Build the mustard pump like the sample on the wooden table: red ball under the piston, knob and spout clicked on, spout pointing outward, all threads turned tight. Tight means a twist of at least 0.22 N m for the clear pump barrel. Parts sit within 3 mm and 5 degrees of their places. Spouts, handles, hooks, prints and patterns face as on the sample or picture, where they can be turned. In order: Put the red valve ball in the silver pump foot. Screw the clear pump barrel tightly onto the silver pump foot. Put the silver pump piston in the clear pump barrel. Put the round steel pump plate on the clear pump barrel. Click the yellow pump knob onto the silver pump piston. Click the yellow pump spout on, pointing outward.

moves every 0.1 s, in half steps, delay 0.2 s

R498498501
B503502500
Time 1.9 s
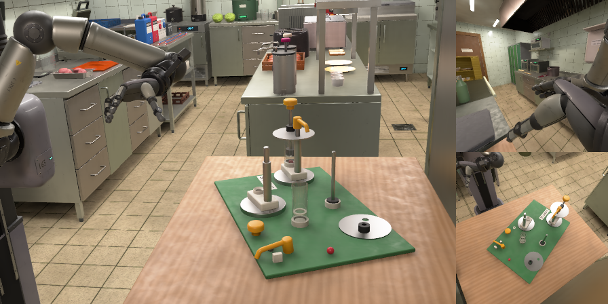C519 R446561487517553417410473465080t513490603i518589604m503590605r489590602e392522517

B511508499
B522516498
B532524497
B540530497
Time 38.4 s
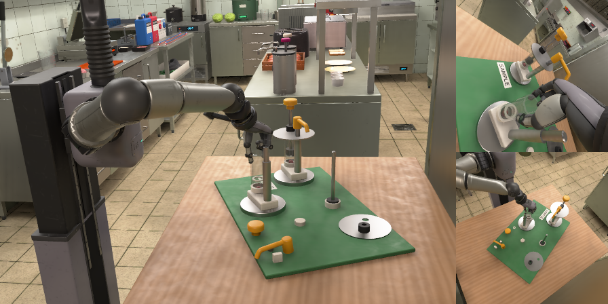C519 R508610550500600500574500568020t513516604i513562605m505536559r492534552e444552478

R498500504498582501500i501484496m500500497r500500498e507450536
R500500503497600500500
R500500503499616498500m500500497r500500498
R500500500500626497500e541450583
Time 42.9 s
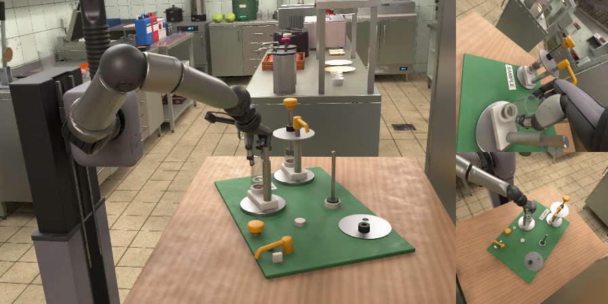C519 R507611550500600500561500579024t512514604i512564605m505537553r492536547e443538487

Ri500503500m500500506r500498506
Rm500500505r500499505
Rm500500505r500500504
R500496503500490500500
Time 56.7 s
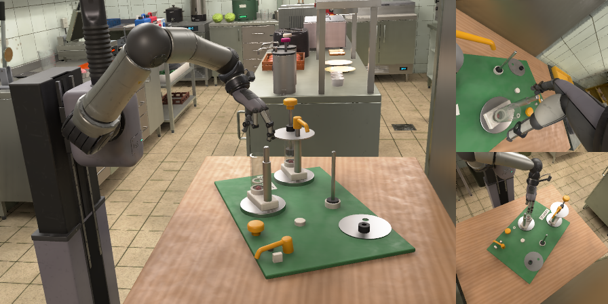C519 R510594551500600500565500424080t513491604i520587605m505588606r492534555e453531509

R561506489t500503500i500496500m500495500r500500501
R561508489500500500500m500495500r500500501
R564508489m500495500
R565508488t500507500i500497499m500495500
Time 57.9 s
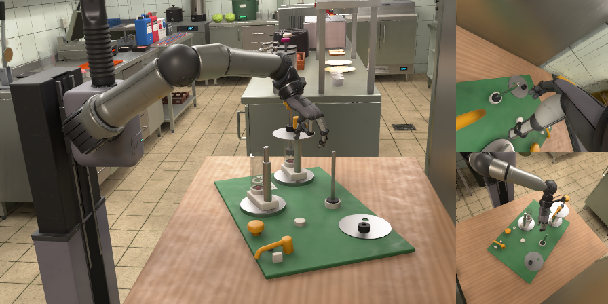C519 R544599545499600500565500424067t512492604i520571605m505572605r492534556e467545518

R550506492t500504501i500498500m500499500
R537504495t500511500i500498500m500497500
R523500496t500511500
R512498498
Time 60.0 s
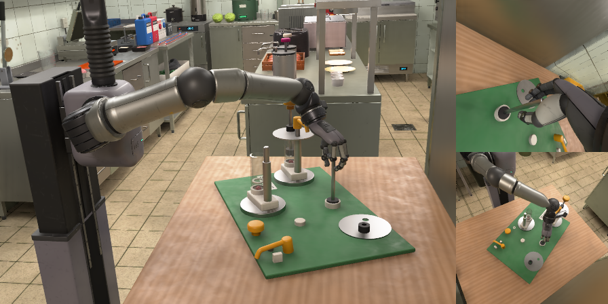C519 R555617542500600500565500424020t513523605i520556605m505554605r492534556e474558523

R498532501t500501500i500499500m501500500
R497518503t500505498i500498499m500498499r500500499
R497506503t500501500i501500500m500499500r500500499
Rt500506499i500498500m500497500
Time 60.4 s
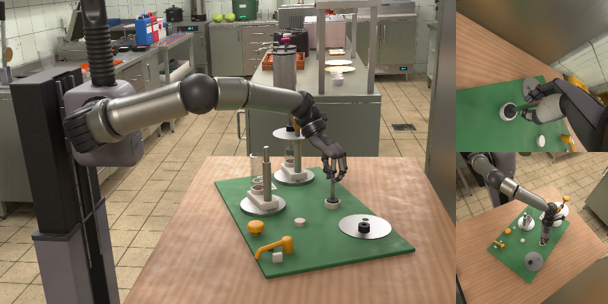C519 R555623542500600500565500424013t513527604i520553605m506552605r492534556e475561524

Rt501509498i500496500m500496499r500500498
Rt500499500i500500501m500501500r500500501
Rt500498500i500498500m500500501
Rt500503500m500498500r500500501
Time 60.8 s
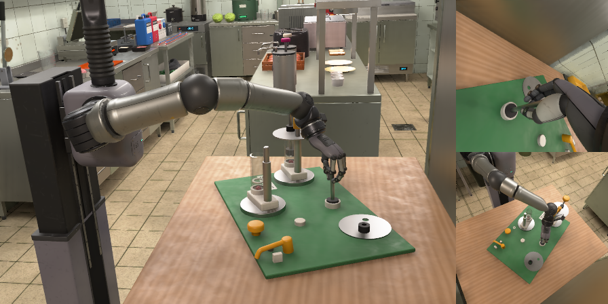C519 R554623543500600501565500424008t513530604i520551605m505550605r492534555e475561524

Rt500509497i499497498m500495498r500500498
Rt501513496i499496498m499494497
Rt501511496r500500497
Ri500497499
R500496500i500498500m500495498r500500498
R500480500r500500498
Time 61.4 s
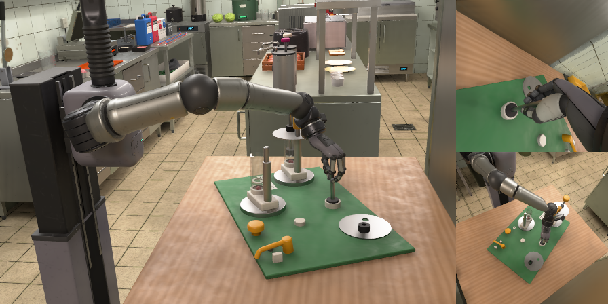C519 R554623543500600501565500424003t513532604i519547604m505548604r492534553e475561523

R496462501t500510497r500500498
R485444504r500500498
R468434508r500500498
R445422515i499497499m500494497r500501498
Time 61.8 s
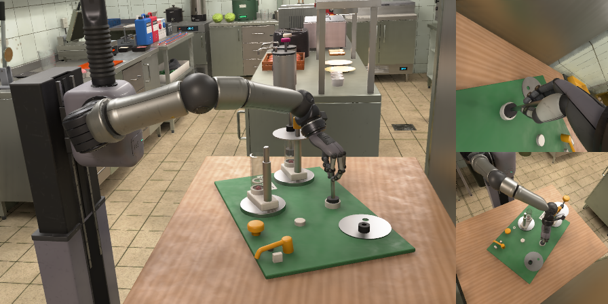C519 R554620543500600501565501424002t514532604i519546604m505548605r492534550e474558523

R426414517t499510496
R413412518
R409412516r500501499
R405416517
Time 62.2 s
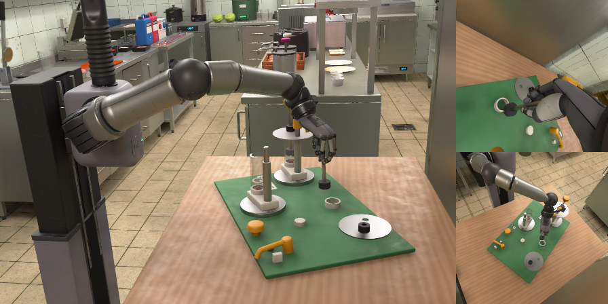C519 R545607545500600501565500424002t514532604i519546604m505548605r492535548e468546517

R399420516498500501500
R393428516
R393438516
R399456516
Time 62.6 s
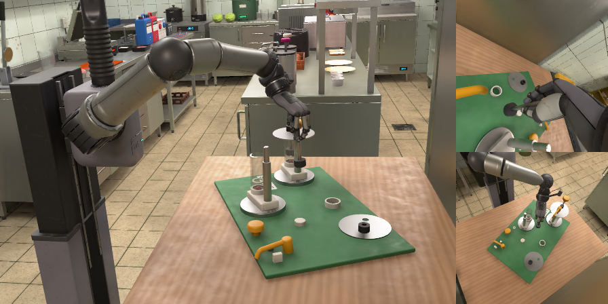C519 R529593547501600500565500424002t514532604i519546604m505548605r492536548e458535512

R411474514
R432488512
R452496508e476484496
R474498506
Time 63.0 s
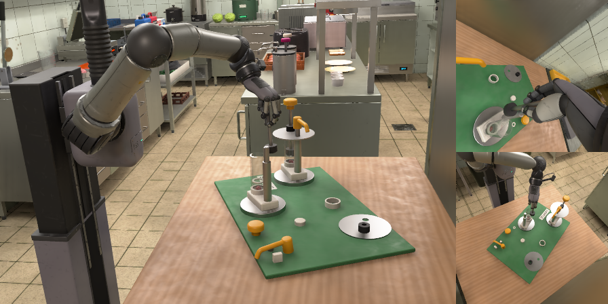C519 R512586550501600500565499424002t514532604i519546604m505548605r492536547e450529508

R485500504
hold
hold
hold
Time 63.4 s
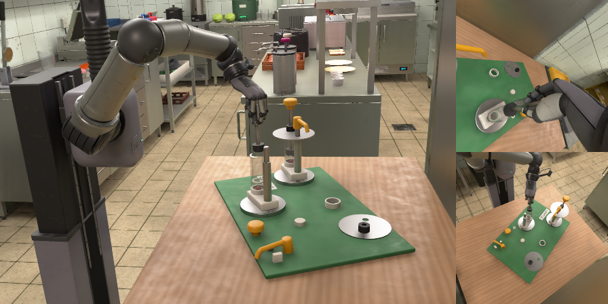C519 R507586550500600500565500424002t514532604i519546604m505548605r492536547e448528508

R500504500504500505500
R502508499508500509500
R502508499508500509500
R502504499504500507500
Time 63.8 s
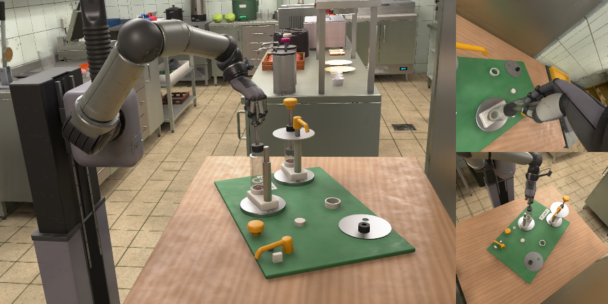C519 R507587550498600502565503424002t514532604i519546604m505548605r492536547e448529507

hold
hold
R500498503500500500500
hold
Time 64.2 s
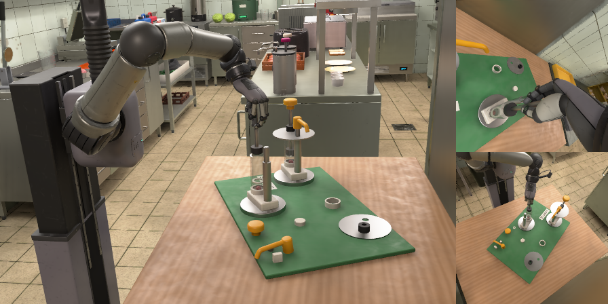C519 R507587550495600503564506424002t514532604i519546604m505548605r492536547e449529506

hold
R500506503
R500514503
R500520503t498510496i500496498m500494498r500501499
R500518503
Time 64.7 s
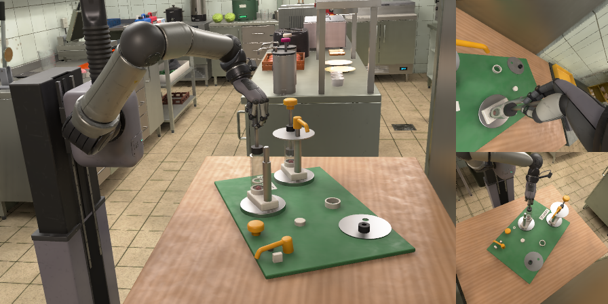C519 R507588550495600504564506424002t514532604i519546604m505548605r492536547e450530506

R500514503
R498510501
Ri499498500
hold
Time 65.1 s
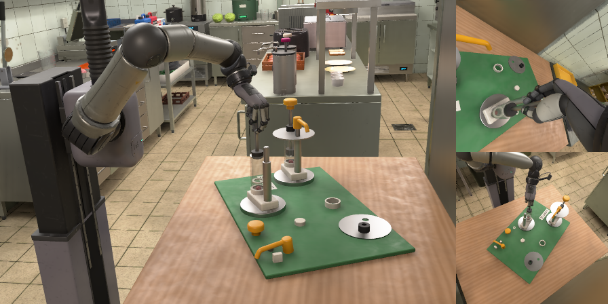C519 R507591550495600504564506424002t513532604i520545603m506548605r492537547e450530506

hold
hold
R498518501
R498536501
R500554503
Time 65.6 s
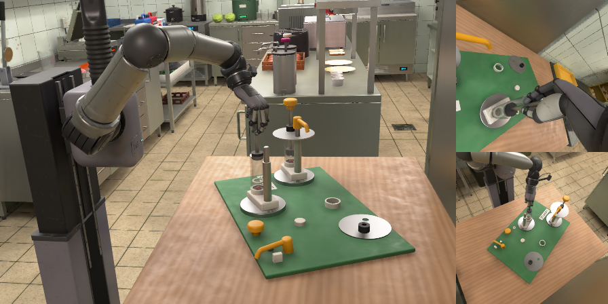C519 R507592550495600504564506424002t513532604i519545604m506548605r492537547e451531506

R500560503
R500558503
R498550501
R498536501t500511497
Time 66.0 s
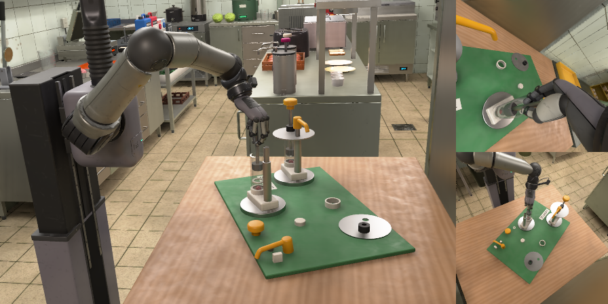C519 R507601550495600503565506424002t512532604i519545604m506548605r492537547e454533507

R498522501
hold
hold
Rt500508497i500498499m499496498
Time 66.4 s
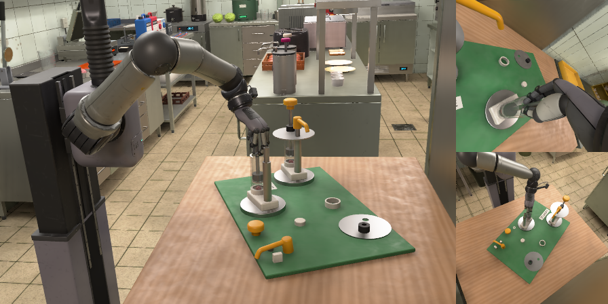C519 R507606550495600504564506424002t512532604i519545604m506548605r492537547e455535507

Rt500506497i500499499
Rt500505498i500500499m500497499
Rt500503499i500501500m500498499r500500501
Rt500501500i500500501m500499500r500500501
R498498501t500499500m500501500r500500499
R498494501t500498500i500501500m500502500r500500499
R500490503t500497500i500503500m500504500
R500480503t500496500i500505500m500505500
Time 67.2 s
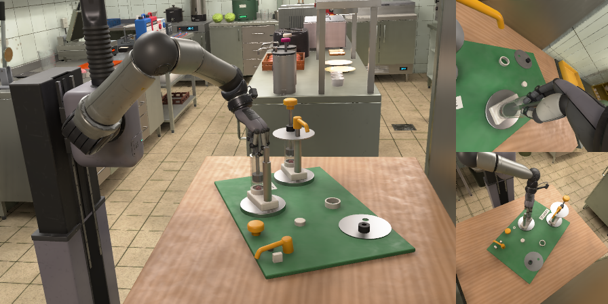C519 R507606550495600504564506424005t513530604i520547605m505549605r492537546e455535507

R498466501t500495500i500505500r500499502
R498444501t500492500i500508500m500506500r500498505
R498424501t500496501i500505501m500503500r500498506
R498404501t500494500i500507501m500506500r500498506
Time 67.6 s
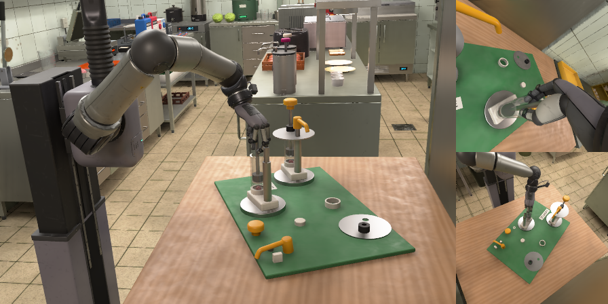C519 R507601550495600504564506424016t512525604i520553604m505555605r492535548e453533507

R502400499m500503500r500499504
R517428489503496497500t500496500i500504500m500503500r500500503
R538466476503492495500m500502500
R566504458506484492500t500498500i500502500
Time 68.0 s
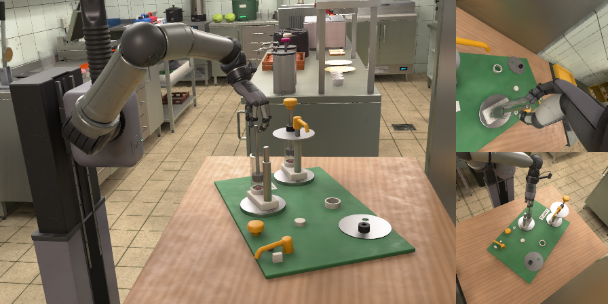C519 R508585550495600504565506424027t512520604i520559605m505559605r492534554e449529506

R585526443508480488500t500498500i500502500m500502500
R591548435510476487500
R587562433511476485500t500498500i500502500m500502500
R584574433511476485500
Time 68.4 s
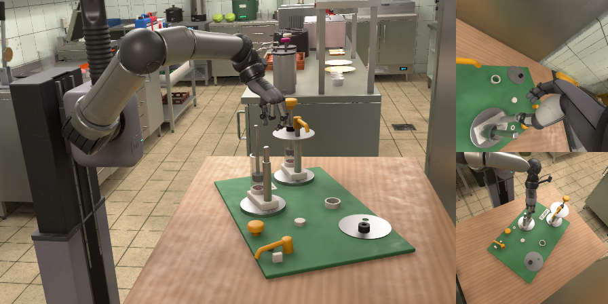C519 R521588541500600509573506432032t512517605i520562605m505562606r492534555e450535499

R580582434511476485500t500498500i500502500m500502500
R579584432511476485500
R576586432513476487500t501498500
R576584429513478487500i500501500m500501500
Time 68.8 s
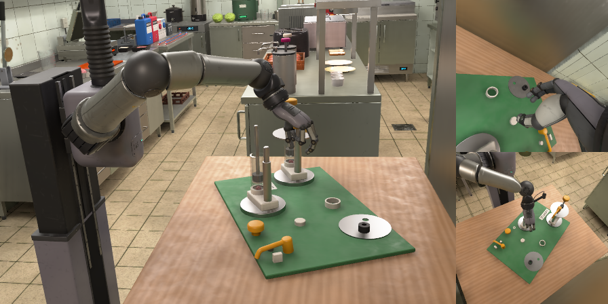C519 R536602529506599516583504444035t512516605i520564605m506564606r492534555e453545491

R576582429513476487500t500498500i500501500m500502500
R578580428514476488500i500501500m500501500
R578576428515476487500i500502500m500501500
R575570430514478488500t500499500
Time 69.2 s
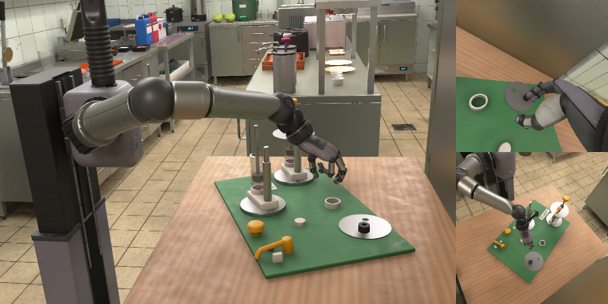C519 R550616517509596525590503456038t513514605i520565605m506565606r492534555e456558486

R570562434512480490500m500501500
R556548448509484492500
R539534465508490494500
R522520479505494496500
